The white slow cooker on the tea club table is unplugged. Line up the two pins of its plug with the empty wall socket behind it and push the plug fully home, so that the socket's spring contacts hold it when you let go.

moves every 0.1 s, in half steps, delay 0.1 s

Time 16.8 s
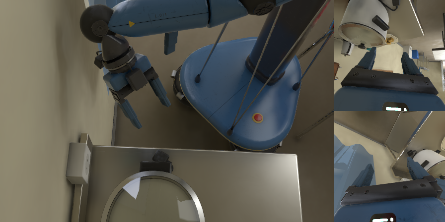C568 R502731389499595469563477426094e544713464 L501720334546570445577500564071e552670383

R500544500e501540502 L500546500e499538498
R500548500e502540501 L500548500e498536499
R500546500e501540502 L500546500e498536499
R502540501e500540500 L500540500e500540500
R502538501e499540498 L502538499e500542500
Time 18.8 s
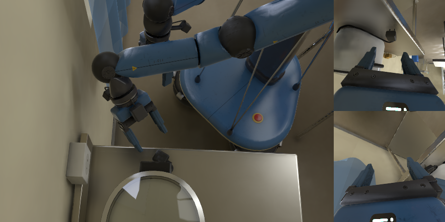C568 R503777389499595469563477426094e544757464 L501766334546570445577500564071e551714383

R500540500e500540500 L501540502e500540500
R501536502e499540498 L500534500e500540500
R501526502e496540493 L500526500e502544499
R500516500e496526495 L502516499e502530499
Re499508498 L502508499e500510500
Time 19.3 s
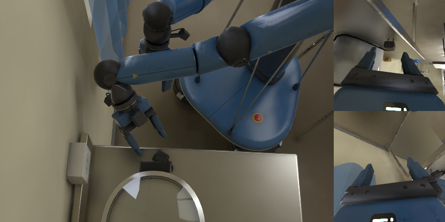C568 R502786389499595469563477426094e544768464 L501775334546570445577499564071e552725383

hold
L501500502
hold
hold
L510510491499498498500
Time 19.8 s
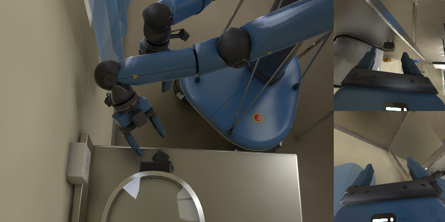C568 R502786389499595469563477426094e544769464 L501775334546570445577500564071e552727383

L521520479495496497500
L525528473493498496500
L525530473494500494500
L521524479494500495500
L514516485495500497500
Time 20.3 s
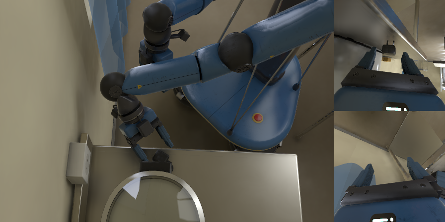C568 R502787389499595469563477426094e544769464 L507782328550565443576499566071e553729381

L508508493
hold
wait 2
L500500500500500500460
L500500500500500500460
L500498500500500500460
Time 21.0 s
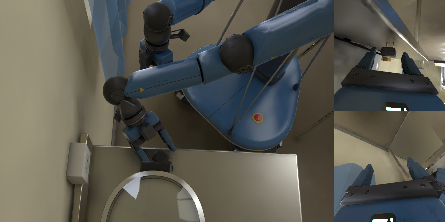C568 R502787389499595469563477426094e544769464 L508783327551564442576500566071e554730381

L500498500500500500460
L500500500500500500460
L500500500500500500464
hold
hold
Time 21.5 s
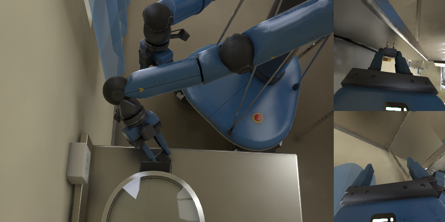C568 R502787389499595469563477426094e544769464 L508783327551564442575500566035e554730380

L496494501501500504500
L486486502504498507500
L478474503506498513500
L470466503508500519500
L460460506512500526500
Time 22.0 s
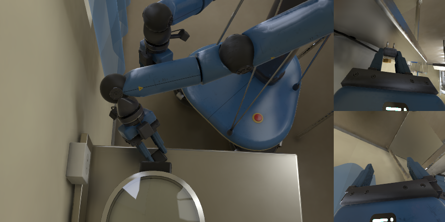C568 R502787389499595469563477426094e544769464 L504779327546569445575503566035e554729380

L450454507515498535500
L444452507520496544500
L442454503524494553500
L448458495528490556500
L458466486532484557500
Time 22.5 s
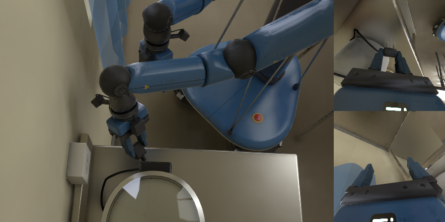C568 R502787389499595469563477426094e544769464 L490767329515591461567520571035e555729377

L464470478533478555500
L468472470533474553500
L469470466533472553500
L470470463534470550500
L472470463533468548500
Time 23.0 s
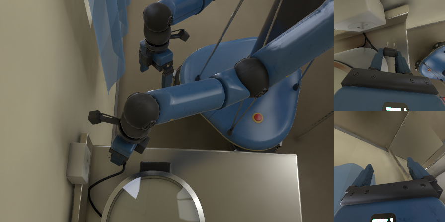C568 R502787389499595469563477426094e544769464 L480758321471595489537522591035e561731365

L477474465532468545500
L483480472529472539500
L490488480524476532500
L493492490517482522500
L491496497510490512500
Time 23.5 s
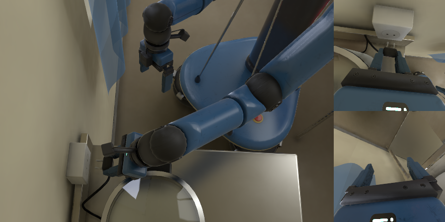C568 R502787389499595469563477426094e544769464 L475753314440580501506503600035e569735357

L491498498504496507500
hold
L500500500
hold
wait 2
L496496501499500496500
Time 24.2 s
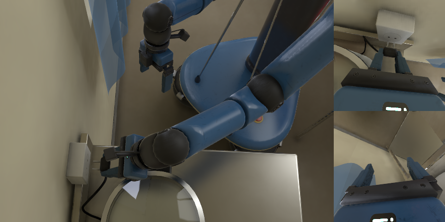C568 R502787389499595469563477426094e544769464 L474752314437577502503500600035e570736357

L492494502498498492500
L490492501499498490500
L490492501499498490500
L492494500
L494498500
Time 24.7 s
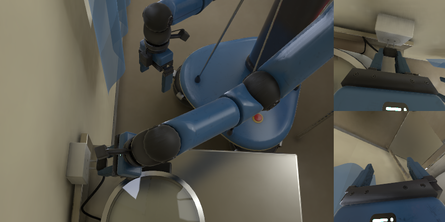C568 R502787389499595469563477426094e544769464 L471751314443582501502501600035e566731356

L494500500
L492500500
L488500502
L484500501
L482500501
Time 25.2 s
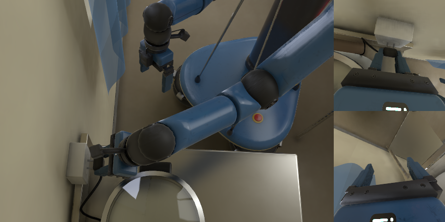C568 R503786389499595469563477426094e544769464 L469751314443582501502501600035e565729356

L479500500
L475502501
L475502501
L473502500499500504500
L467502502
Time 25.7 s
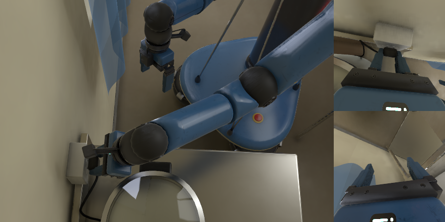C568 R503786389498595469563477426094e544769464 L467751314444583501502500600035e562725356

L465502502498500507500
L467502502
hold
hold
L478502503499500504500
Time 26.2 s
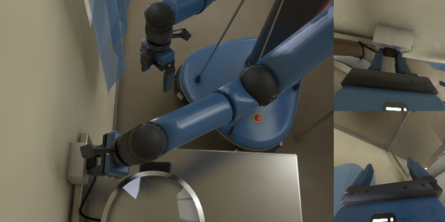C568 R503786389498595469563477426094e544769464 L466751314444583501502500600035e562724356

L488502502
L496500501499500502500
L504500501
hold
L505500503
